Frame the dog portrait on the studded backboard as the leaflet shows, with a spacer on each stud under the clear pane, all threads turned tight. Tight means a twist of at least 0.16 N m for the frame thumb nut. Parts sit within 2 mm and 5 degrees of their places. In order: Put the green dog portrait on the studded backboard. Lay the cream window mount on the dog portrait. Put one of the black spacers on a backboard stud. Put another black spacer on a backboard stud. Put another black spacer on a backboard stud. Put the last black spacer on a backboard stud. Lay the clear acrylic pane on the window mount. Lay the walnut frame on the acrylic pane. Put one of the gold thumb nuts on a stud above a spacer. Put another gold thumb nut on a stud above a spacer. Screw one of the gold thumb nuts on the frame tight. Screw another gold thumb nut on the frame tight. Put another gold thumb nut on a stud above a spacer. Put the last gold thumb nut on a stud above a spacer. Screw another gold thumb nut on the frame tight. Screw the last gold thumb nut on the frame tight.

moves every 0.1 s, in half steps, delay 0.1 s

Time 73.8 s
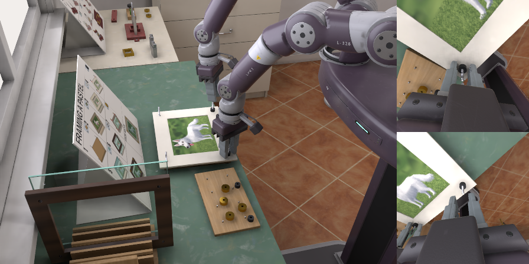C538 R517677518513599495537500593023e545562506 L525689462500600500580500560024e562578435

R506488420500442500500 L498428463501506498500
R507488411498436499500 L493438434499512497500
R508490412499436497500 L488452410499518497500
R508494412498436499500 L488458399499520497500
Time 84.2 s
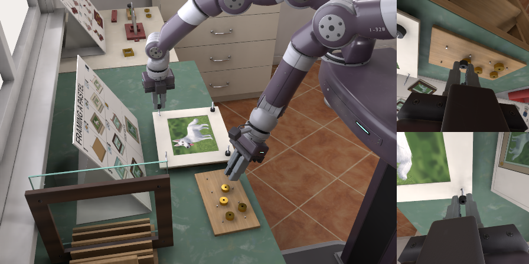C538 R471682513496599513404500471015e527581496 L523686435459589479544499410014e572572429

L399450529500530500500
L401450532499532502500
L404458542501534503500
L406472553503536503500
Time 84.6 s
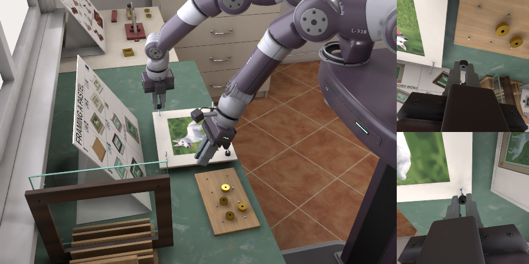C538 R471682513496599513404500471015e527581496 L502677442457589487524497403014e562569428

L416486554504532506500
L434494545504526506500
L461498529503518505500
L485498512
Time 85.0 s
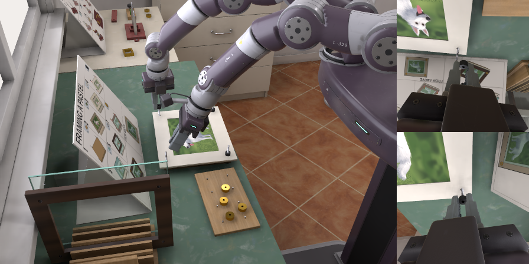C538 R471682513496599513404500471015e527581496 L484674452454589498502500400014e555574428

hold
hold
hold
hold
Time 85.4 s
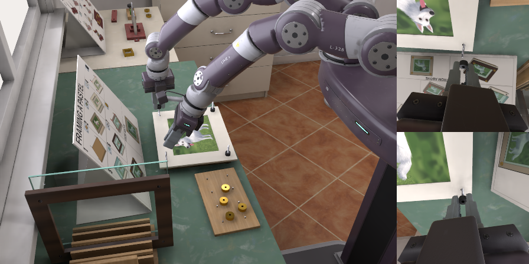C538 R471682513496599513404500471015e527581496 L482674454453588501499500400014e554576429

R503510499 L489508501
R503524499 L478518501
R503532499 L480524502
R503530499 L489522501
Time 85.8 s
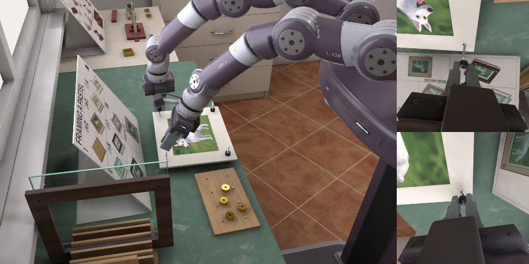C538 R471685513496599513404500471015e527584496 L479677454453588500499500400014e553579429

R503522499 L496520499
R503514497 L501516498
R503506497 L504508499
hold
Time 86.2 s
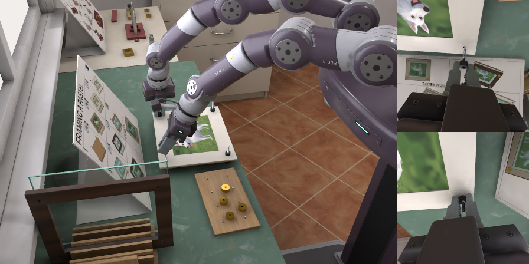C538 R471690513496599513404500471015e526588496 L478680454453588501499500400014e552585429

hold
hold
R503500499500500500510 L503510499
R503496499500500500509 L503524499
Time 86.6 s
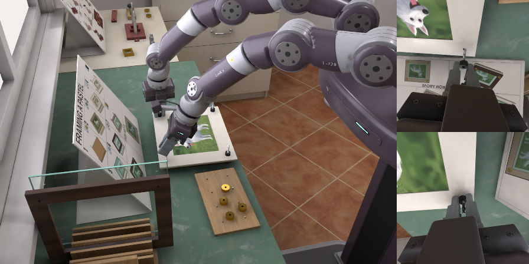C538 R471690513496599513404500471015e526589496 L478681455453588501499500400014e552585429

R503472499 L503532499
R503446499 L503530499
R504436499 L503522497
R504442499 L503514497
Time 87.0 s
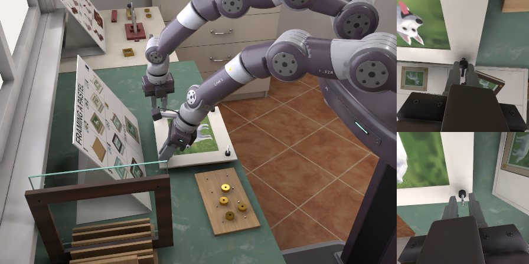C538 R471684513496599513404500471024e527584496 L478688455453588500499500400014e552591429

R503464499 L503506499
hold
hold
hold
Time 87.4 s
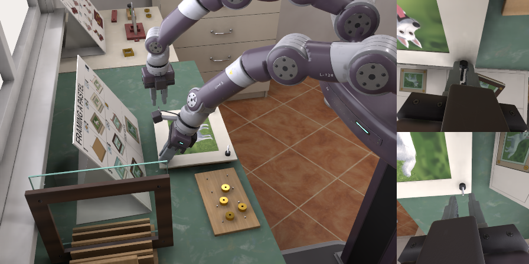C538 R471678513496599513404500471024e528578496 L477689454453588501499500400014e552594429

hold
hold
R499486477499508504500 L503502497500500500510
R497474453496518505500 L503498497
R497466427493526508500 L503472499
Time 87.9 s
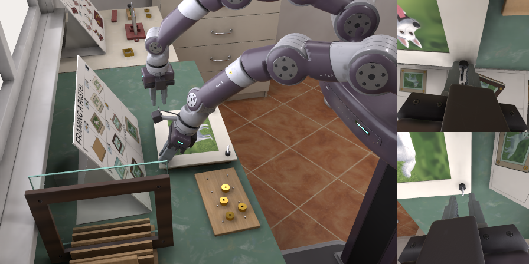C538 R471677511496599513404499473024e528577495 L478690454453588500499500400024e552594429

R498462413492532510503 L506446496
R500460405490534511500 L518432485504492495500
R502462406490534511504 L531436470506480489500
R504462406488534511500 L547452455509468486500
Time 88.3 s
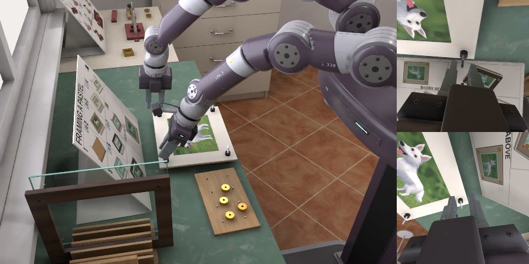C538 R470670495491599509401491494027e530569486 L478681453454589501501501400024e552584428

R502462406488536511500 L560470442512460483520
R502460406488536511500 L568478434513456481500
R502458406487534513500 L571480433513454481500
R502456406487532513500 L575480433513454481500
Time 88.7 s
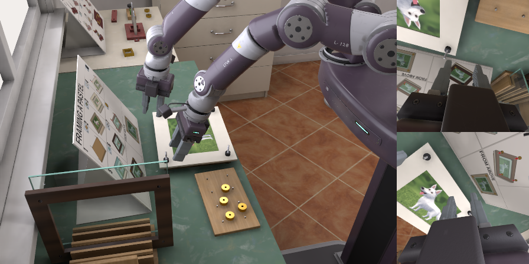C538 R470662476484599505403484520030e533562477 L489673443464593497527508404044e554569424

R504456406487532513500 L575480433510454482500
R505456409485534512500 L577478435510452482500
R507458411485534512500 L579480436510452484500
R507458411485532512500e527486463 L581480434510452484500e507474479
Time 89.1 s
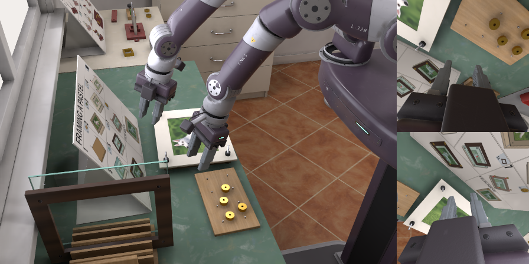C538 R470654456476597501413478544030e538556468 L504669430476597496557511419044e557557417

R508460412484532511500 L580480436509452486500e518454460
R510458415482532511500 L583478435511452487500e520456458
R510458415481532513500 L584478438508452488500e523458457
R510456413481530513500 L584480438506450487500e524464461
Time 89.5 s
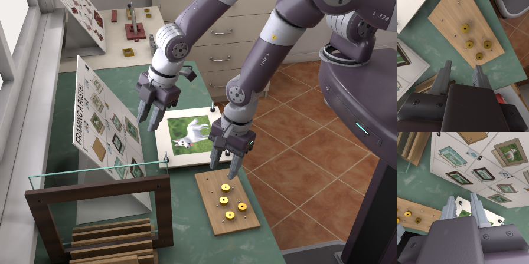C538 R471645438468595497428477566030e544552460 L520665417486599497582509444044e561547409

R510452413481530513500 L584480439506450487500e524466460
R512450415481530513500 L586480440506450487500e527464456
R513452418479530512500 L582480443506452489500e527468458
R512460422479530512500 L571484452503460491500e524474466
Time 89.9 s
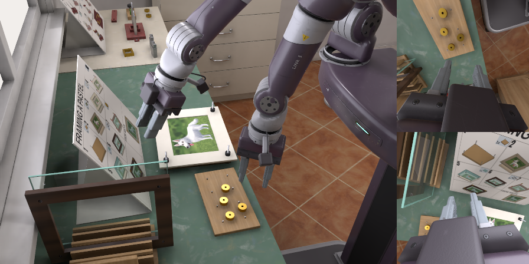C538 R473636420458590494447481583030e550549453 L537661405495600499597505476044e567539401

R510468425480530510500 L554488463501470492500e517482474
R510484434478530509500e508506482 L532494481499482496500e511492487
R510496440478530509500e512520470 Le501498496
R509504448480526508500e511528474 Le496500501
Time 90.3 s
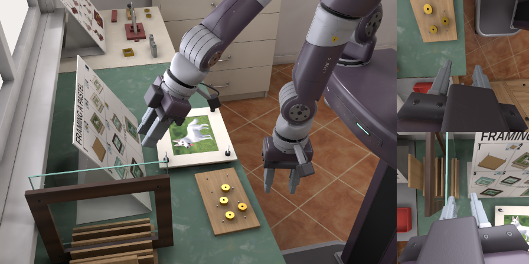C538 R475630404449586491468491594030e554550447 L549658397500600500600500498044e572535395

R508508458485522508500
R506504477490514505500 L502498501
hold
hold
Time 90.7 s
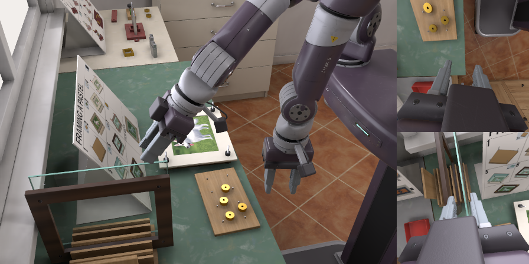C538 R476631395443582491483500599030e556554442 L549658397500600500600500499044e571535395

R501498503
hold
hold
R501498504
L501498503
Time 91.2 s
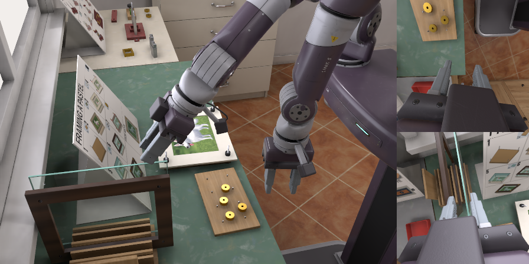C538 R476631395443582490484500599030e556554442 L549658397500600500600500499044e571535395

hold
hold
hold
R492514499 Le487498500
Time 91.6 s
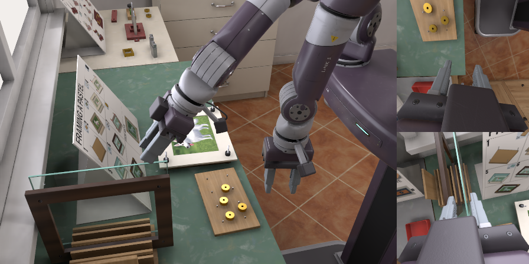C538 R476631396443582490484500599030e556554443 L549658397500600500600500499044e571535395

R482528498
R473538497500498500500
R473542497
R474538496
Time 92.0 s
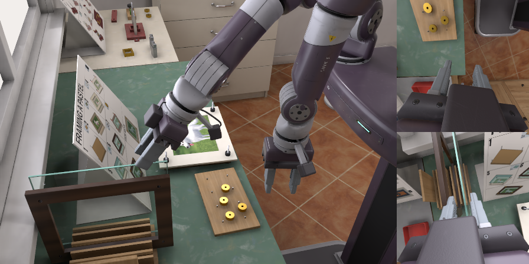C538 R472636395444582490483500599030e553558441 L549659397500600500600500499044e570534395

R474538496
R473540497
R473540497
R476536496
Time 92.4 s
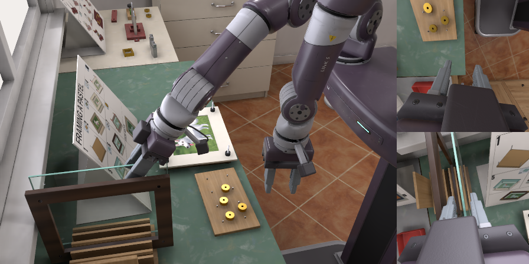C538 R467644394444582490483500599030e548567439 L549658397500600500600500499044e570534395

R480528497
R490516499
hold
hold
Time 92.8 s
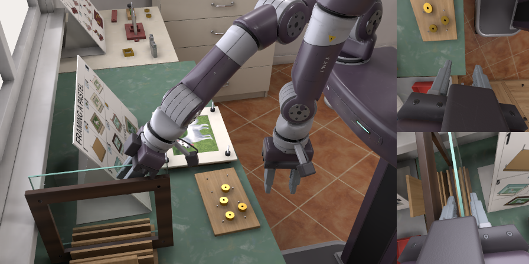C538 R462652393444582490483500599030e544575438 L549658397500600500600500499044e570534395

hold
hold
R501498503500500500470
hold
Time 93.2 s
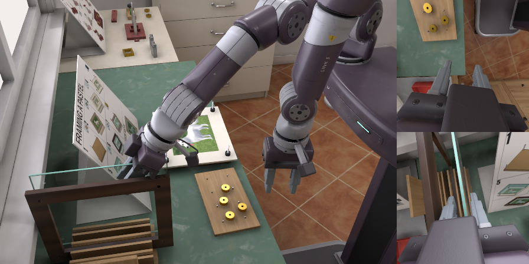C538 R462652393444582490483500599030e544575438 L549658397500600500600500499044e570534395

hold
hold
R503484499
R503460499
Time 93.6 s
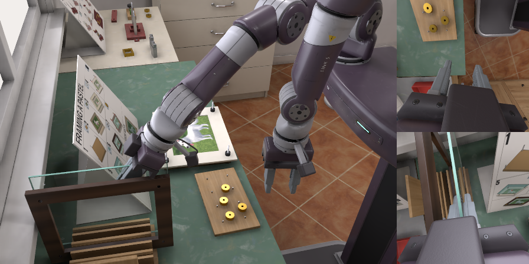C538 R462652394444582490483500599008e544575438 L549658397500600500600500499044e570534395

R502434501
R505422504499498502500
R513424517502488501500
R523440537504476499500
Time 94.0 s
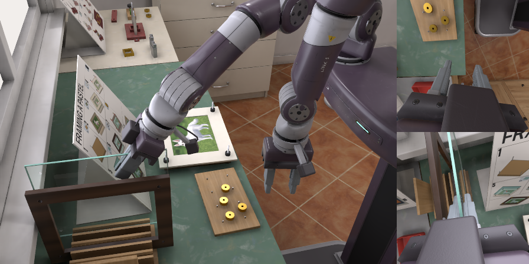C538 R462641394444583490482500598008e545567439 L549658397500600500600500499044e570534395

R534458556506468500500
R544466563506464502500
R554468565508464503500
R563470563509464505500
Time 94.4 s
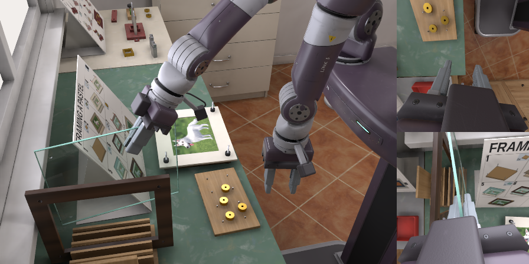C538 R469632403448583481461497592008e550552448 L549658397500600500600500499044e570534395

R567472558510464508500
R570478555513466513500
R568484555516468516500
R569492553516470516500
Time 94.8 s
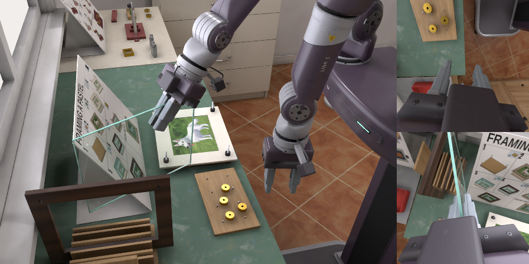C538 R482627415449582473439488579008e560538458 L549658397500600500600500499044e570534395

R564498553518470516500e553482537 Le498500499
R560504554519472519500
R551508555518472521500
R545512555516472522500e552518539 Le498500499
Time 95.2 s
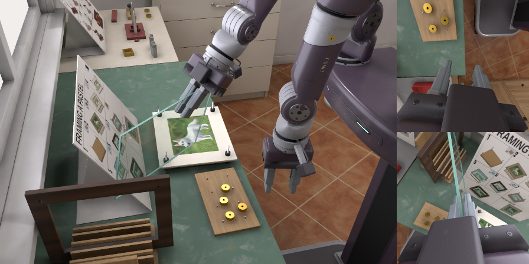C538 R493627424446579471428473564008e571534466 L549658397500600500600500499044e570534395

R533518558514472522500e526506530
R521520556512472521500e494492519 Le498502499
R511520556512472521500e471490516 L500500500e504502501
R506524559509472522500e461500521 Le509504499
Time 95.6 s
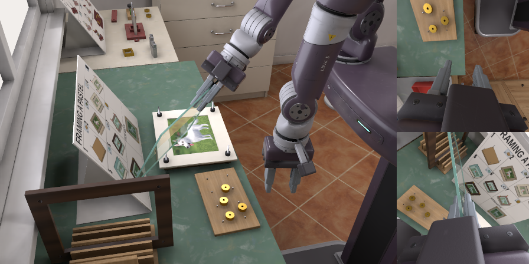C538 R502630437440572465422454542008e577534473 L549658397500600500600500499044e569534395

R502524562507470523500e452512530
R500530568507472523500e442522540 Le500500500
R498536575507476523500
R495540585506478527500
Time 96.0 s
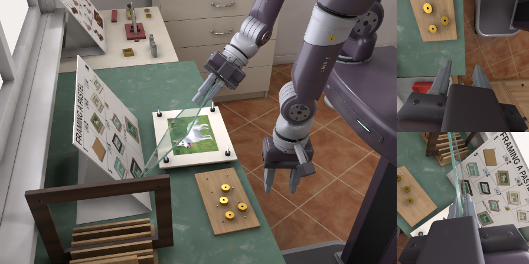C538 R502637450438564455423440521008e566536479 L549658397500600500600500499044e570534395

R498542588502478530500
R504544588500482532500
R511546586499484534500
R515546581499486534500
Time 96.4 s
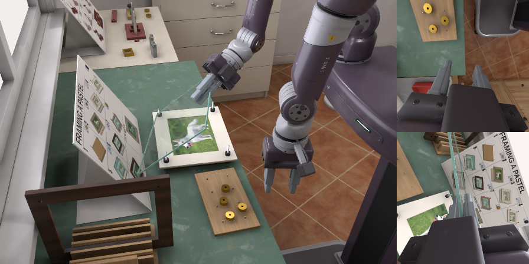C538 R502646467435550444435424508008e557550495 L549659397500600500600500499044e570534395

R518546573499490535500
R519546568501492536500
R520546566501492536500
R523546563501492536500
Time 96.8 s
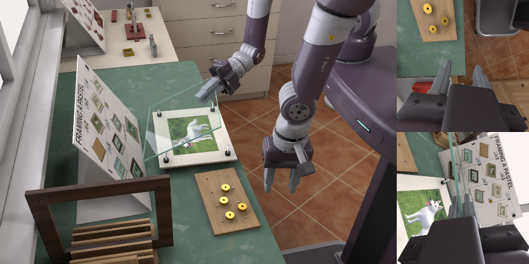C538 R505656483430532436456410503008e556569514 L549658397500600500600500499044e570534395

R528550560502494539500
R533554560502496537500
R533550551502496532500
R527540539502496526500
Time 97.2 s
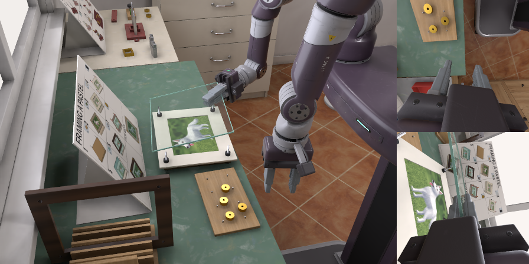C538 R510667496428513431482402501008e561592527 L549658397500600500600500499044e570534395

R518526523502498518500
R508510509
hold
hold
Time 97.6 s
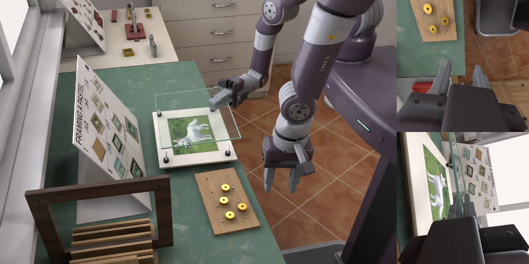C538 R514673502429504430495400499008e565604532 L549658397500600500600500499044e570534395

R503496499
R501500496
R497508489499498502500
R495514484
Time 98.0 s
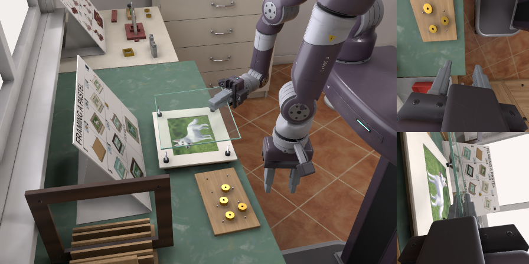C538 R514673502429505430494400499008e565604531 L549659397500600500600500499044e570534395

R494516485
R494514492
R493512496
R496514499
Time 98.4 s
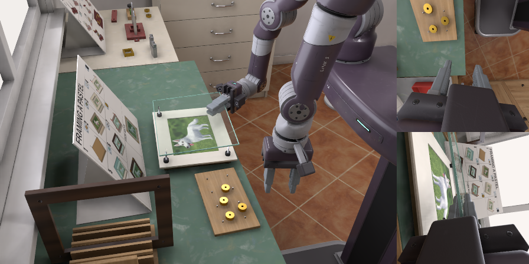C538 R512677500429505429494400499008e563608530 L549659397500600500600500499044e570534395

R497518501
R500524500500500500500
R500526500
R503522499
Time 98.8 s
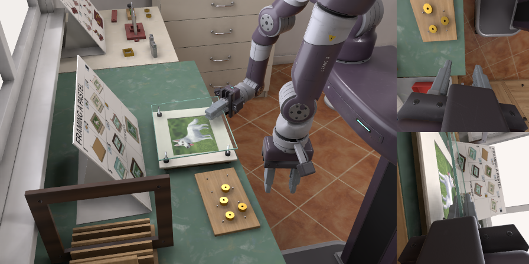C538 R511682500430504429495400499008e563612529 L549658397500600500600500499044e570534395

R503510499
hold
hold
R503496499499500504500
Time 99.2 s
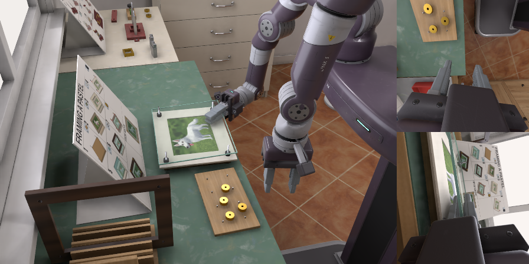C538 R511685500430505429494400499008e563616529 L549659397500600500600500499044e570534395

hold
R503496499499500502510 L503498486500496500500
R503496499500500500507 L504498463500486500500
R511496504 L506500437500476500500
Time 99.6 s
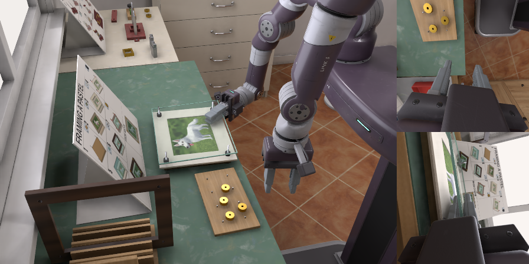C538 R511685500430504429495400499018e563616529 L549658396500600500600500500044e570534395

R528498511 L508500414500466500500
R542498518 L508498412500466500500
R549498523 L507498429500472500500
R551496525 L507498454499482502500
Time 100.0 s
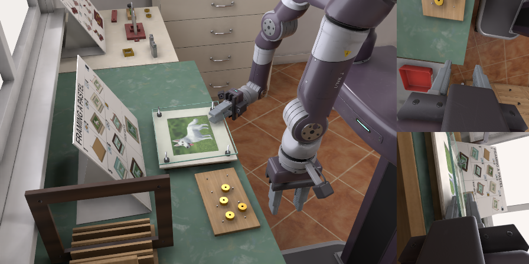C538 R514685501430504429495400499016e566616531 L549659383500600500598500518044e570534384

R551496525
R545482522 L502498494498498499500
R537456517
R521434505497502495500
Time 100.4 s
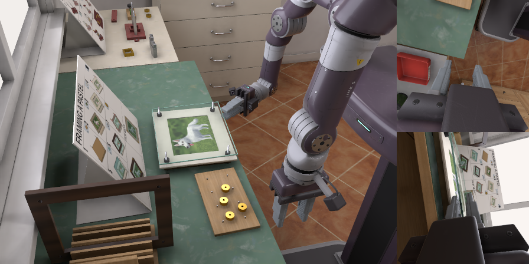C538 R525685507430504429495400499016e574615536 L550658376500600500596500528044e571534380

R503426486492506487500
R487432468486508480500 L503500497
R477444454481512475500
R469460449480514472500
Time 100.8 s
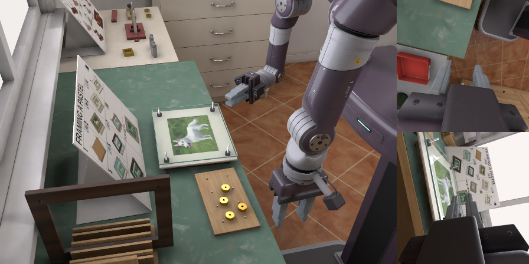C538 R527672506428506431489401503015e574599537 L550658376500600500596500528044e571534380

R463470446480514470500
R460478442482514471518
R457488439483514469500
R456494437483514469523
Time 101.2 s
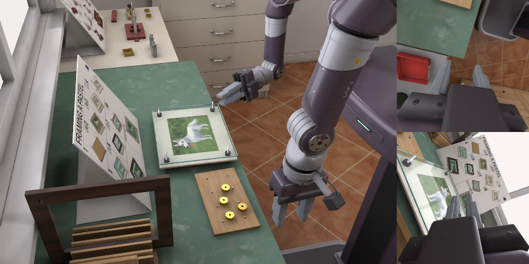C538 R519664495423514438467407520015e567587529 L550659376500600500596500528044e571534380

R454498436485516470500
R450498435487516468500
R450498430487516468500
R450492428485518470500
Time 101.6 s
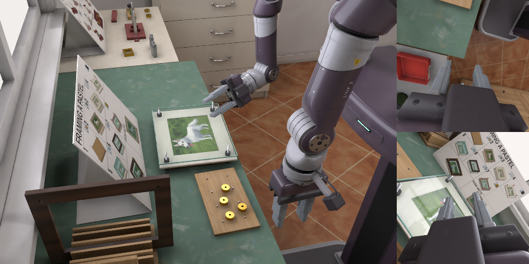C538 R509664482421526445450420533038e555580515 L550659376500600500596500528044e571534380

R451486427485518470500
R452478423487520470500
R453472419487520470500
R457468416487520470500
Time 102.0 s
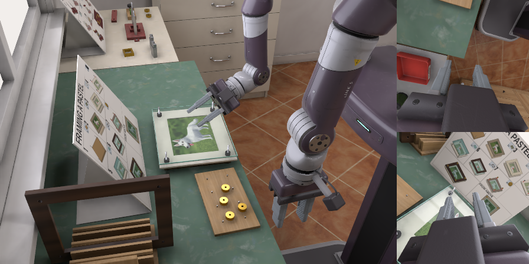C538 R498662467421538452440436548038e547571495 L550659376500600500596500528044e571534380

R458466416489520471500
R465464416489520471500
R468464420489520471500
R469462422489520471500
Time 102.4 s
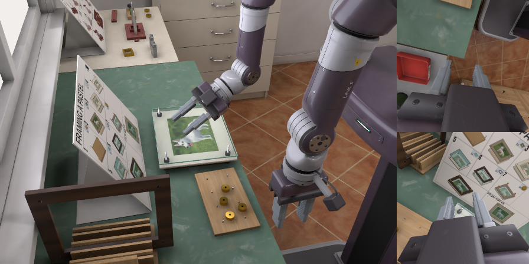C538 R490656452424550459436452560038e547558475 L550659375500600500596500528044e571534380

R469460424491520472500
R471454423491520470500
R474450422489520469500
R477444418487518470500
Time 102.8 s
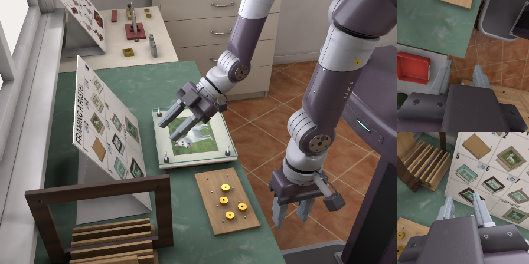C538 R483648433431564467439473574038e551548464 L550659375500600500596500528044e571534380

R477440416487516470500
R480440415487516470500
R484444415487520470500
R494454411490522473500
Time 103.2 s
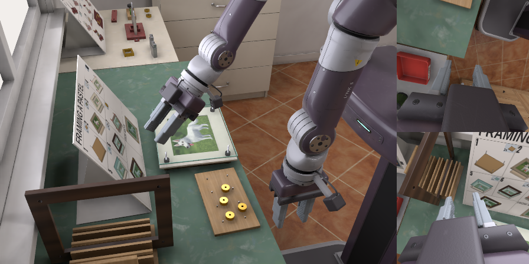C538 R477636416442575469446493584038e554542457 L550659375500600500596500528044e571534380

R500468411494528479500
R505486415498532487500
R507504418504536495500
R509514429506534502500
